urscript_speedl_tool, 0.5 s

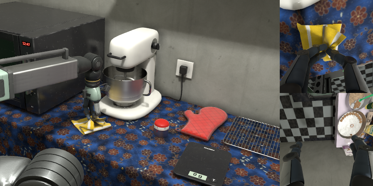R -85 490 277, 0 100 0, 47 0 88, 126, tips 0 -75 146, 12 74 147, -12 74 147. L -158 674 1173, 0 100 0, 60 0 -80, 0, tips 0 7 143, 12 -6 145, -12 -7 145. Camera 1485, 2 43 90, 100 -6 0

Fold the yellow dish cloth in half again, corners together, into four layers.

speedl(in_tool([0.000, 0.000, 0.000, 0.00, 0.00, 0.00]), a=5) # right
rq_move(0) # right
set_thumb([0.000, 0.000, 0.000]) # right
set_index([0.000, 0.000, 0.000]) # right
set_middle([0.000, 0.000, 0.000]) # right
speedl(in_tool([-0.001, -0.019, 0.012, 0.00, 0.00, 0.00]), a=5) # left
rq_move(255) # left
set_thumb([0.000, 0.000, 0.000]) # left
set_index([0.000, 0.000, 0.000]) # left
set_middle([0.000, 0.000, 0.000]) # left
